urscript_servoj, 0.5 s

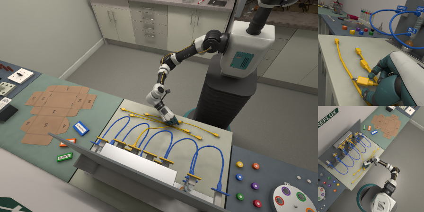R joints 0 52 105 108 -62 -40, 405 -256 842, -7 55 -83, 67 64 37, 11, tips 16 30 124, 15 69 125, 6 43 74, -10 40 66, -21 39 59. Torso joints 313. Base. Camera 859 -164 1679, -52 -24 -82, -37 93 -4
servoj([0.0016, 0.9119, 1.8373, 1.8927, -1.0852, -0.6896])
rq_move(226)
set_thumb([0.016, 0.030, 0.124])
set_index([0.015, 0.069, 0.125])
set_middle([0.006, 0.043, 0.074])
set_ring([-0.010, 0.040, 0.066])
set_little([-0.021, 0.039, 0.059])
set_torso([0.313])
set_base([0.000, 0.000, 0.0000])

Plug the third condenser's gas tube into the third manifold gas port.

servoj([-0.0323, 1.0082, 1.8737, 1.9781, -1.0302, -0.6920])
rq_move(187)
set_thumb([0.014, 0.015, 0.126])
set_index([0.015, 0.068, 0.125])
set_little([-0.021, 0.039, 0.060])
set_base([0.000, 0.000, -0.0002])
